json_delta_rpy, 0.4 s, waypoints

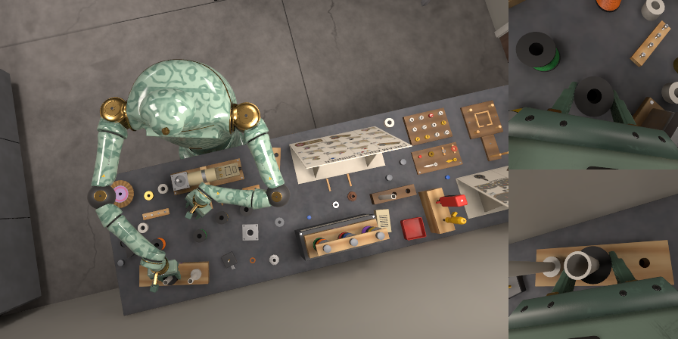R 729 -59 84, 52 12 -84, 22 -98 -1, 57. L 450 7 25, 37 -38 -85, -71 -70 0, 57. Base. Camera 420 274 1405, -12 0 -99, -3 100 1

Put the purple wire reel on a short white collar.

{"right": {"position": {"x": 0.4, "y": -0.1, "z": -1.4}, "grip": 0.67}, "left": {"position": {"x": -0.8, "y": 1.0, "z": 7.4}, "rotation": {"roll": 0.0, "pitch": -0.1, "yaw": 0.0}, "grip": 0.43}, "base": {"forward": 0.0, "left": -0.1, "turn_left": 0.0}}
